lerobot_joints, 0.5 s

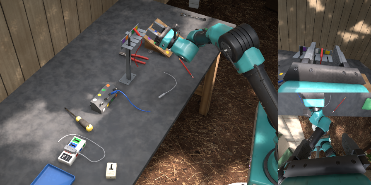R joints -25 13 82 -18 94 26, 521 -220 523, 0 0 -100, 0 -100 0, 94. L joints -43 55 89 26 -73 -35, 700 -204 342, 92 -18 33, -19 -98 1, 50. Camera 344 1093 1290, 22 -67 -71, -95 -31 0
{"right_j1.pos": -25.2, "right_j2.pos": 13.3, "right_j3.pos": 81.8, "right_j4.pos": -18.1, "right_j5.pos": 93.5, "right_j6.pos": 25.5, "right_grip.pos": 100, "left_j1.pos": -42.7, "left_j2.pos": 55.3, "left_j3.pos": 89.3, "left_j4.pos": 26.0, "left_j5.pos": -72.6, "left_j6.pos": -35.1, "left_grip.pos": 53}

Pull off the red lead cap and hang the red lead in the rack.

{"right_j1.pos": -25.3, "right_j2.pos": 13.3, "right_j3.pos": 81.8, "right_j4.pos": -18.1, "right_j5.pos": 93.5, "right_j6.pos": 25.5, "right_grip.pos": 100, "left_j1.pos": -43.1, "left_j2.pos": 54.8, "left_j3.pos": 90.2, "left_j4.pos": 26.2, "left_j5.pos": -73.0, "left_j6.pos": -35.1, "left_grip.pos": 53}
